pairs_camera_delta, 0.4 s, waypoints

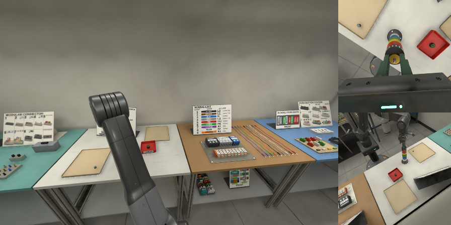R -367 142 790, 0 90 43, 65 -33 69, 23. Camera 1528, 0 -90 -44

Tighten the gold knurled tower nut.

position x=+0 y=+0 z=+0 rotation rx=+0.4 ry=+0.0 rz=-0.1 grip=+15
